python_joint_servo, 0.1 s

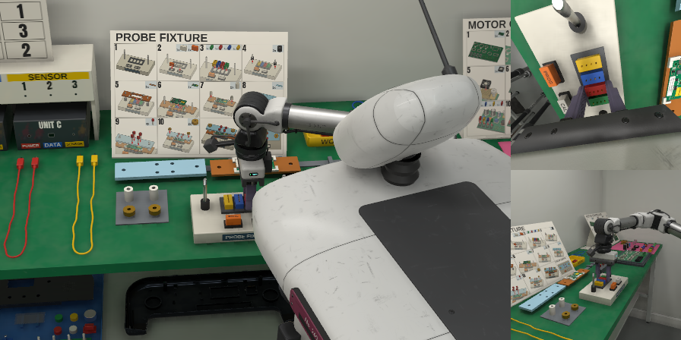R joints 56 104 -87 110 -75 88 -20, 700 8 51, 0 0 -100, 97 -26 0, 35. Torso joints 506. Camera -642 568 1205, 74 -31 -60, -37 -93 3
arm.servo_j([0.969, 1.823, -1.514, 1.926, -1.314, 1.538, -0.350])
arm.gripper.move(0.035)
torso.move(0.506)

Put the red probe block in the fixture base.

arm.servo_j([0.962, 1.820, -1.520, 1.925, -1.316, 1.533, -0.345])
arm.gripper.move(0.025)
